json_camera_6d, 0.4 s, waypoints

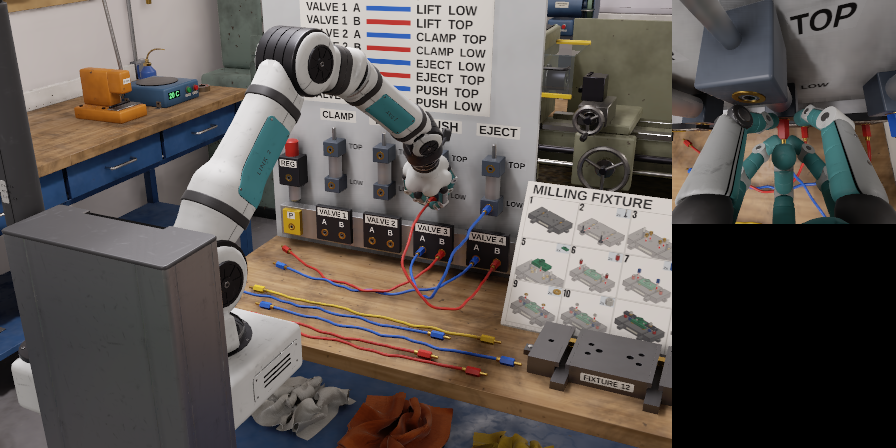R 211 -58 1725, 18 47 86, 12 86 -49, 24, tips 0 -24 146, 28 -6 148, 1 15 146, 12 -17 93, -14 3 146. Base. Camera 799, -3 -93 -38
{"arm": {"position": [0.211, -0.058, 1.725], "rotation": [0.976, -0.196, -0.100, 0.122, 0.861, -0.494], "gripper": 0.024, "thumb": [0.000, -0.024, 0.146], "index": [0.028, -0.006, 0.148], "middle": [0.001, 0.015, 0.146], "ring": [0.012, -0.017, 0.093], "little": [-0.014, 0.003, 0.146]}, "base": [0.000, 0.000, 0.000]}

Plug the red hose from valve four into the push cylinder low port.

{"arm": {"position": [0.208, -0.054, 1.724], "rotation": [0.974, -0.203, -0.100, 0.129, 0.863, -0.489], "gripper": 0.006, "thumb": [0.000, -0.022, 0.145], "index": [0.013, -0.011, 0.143], "middle": [-0.003, -0.001, 0.138], "ring": [0.012, -0.017, 0.094], "little": [0.000, 0.003, 0.138]}, "base": [0.000, 0.000, 0.000]}
